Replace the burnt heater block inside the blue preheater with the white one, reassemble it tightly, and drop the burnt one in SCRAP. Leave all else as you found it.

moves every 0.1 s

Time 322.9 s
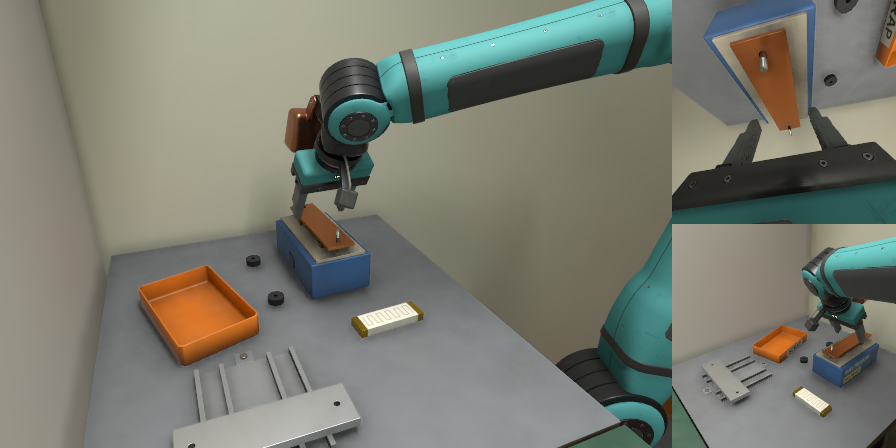C525 R493573422478584550409500459067

R501507501
R501514501
R501518501
R501518500
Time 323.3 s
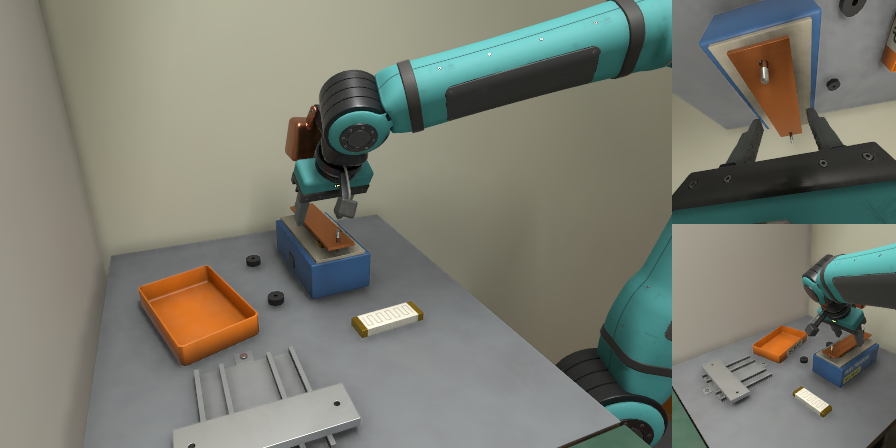C525 R493578423478584550409500459061

R501512500
hold
hold
R501500500
hold
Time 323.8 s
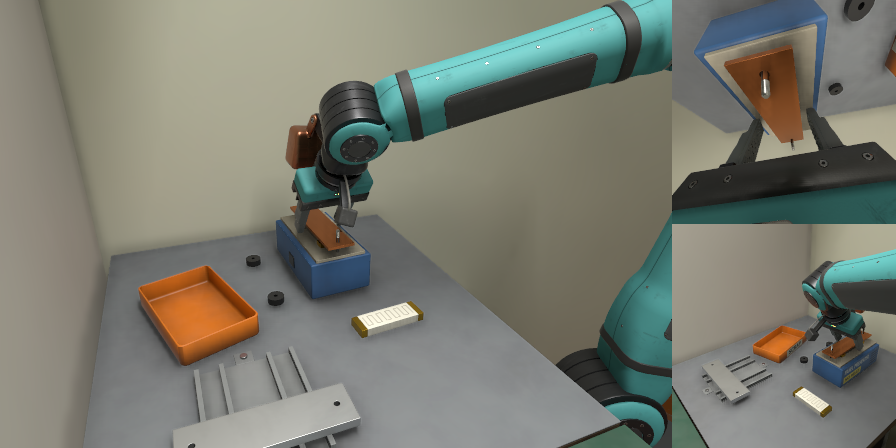C525 R493580423478584550409500459061

hold
R501499500500500501475
hold
hold
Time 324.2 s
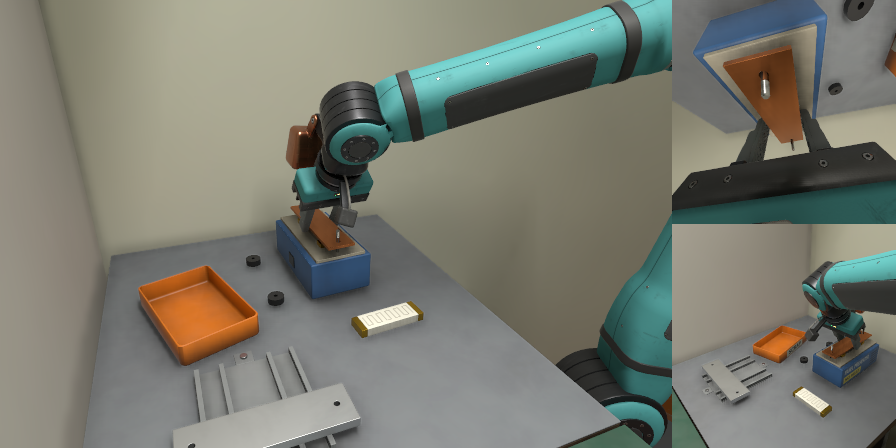C525 R493580423477584550409500459044

R501499500500500500500
hold
R501499500500500500492
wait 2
R501491500
R501484500
R501475499
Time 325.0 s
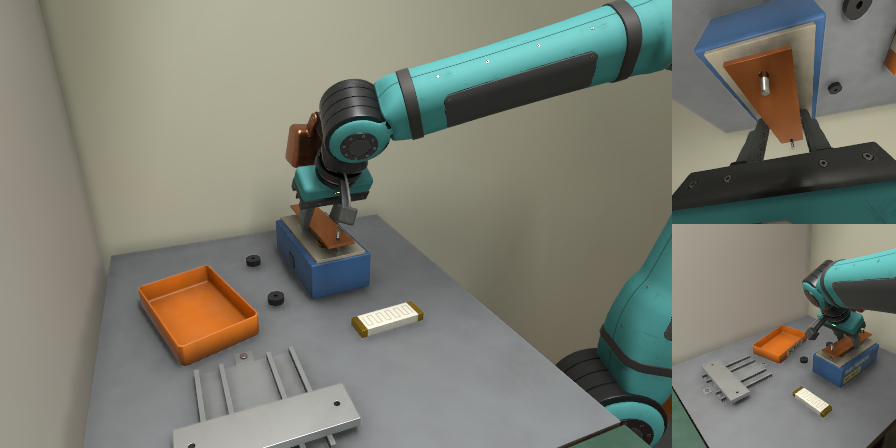C525 R493579423478584550409500459044

R500472496501498500500
R497472484501494500500
R492475469500487500500
R486482448500477500500
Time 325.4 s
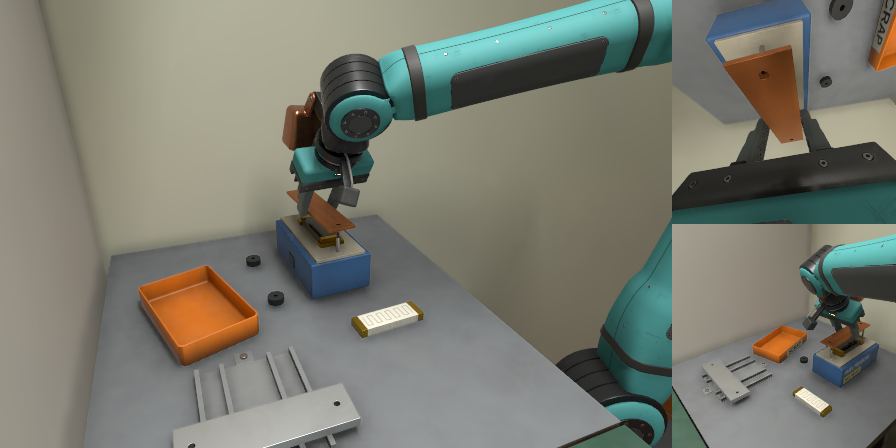C525 R492571419475584549411500454044

R481490431500466500500
R478499419500457500500
R476506413499450501500
R476513411499445501500
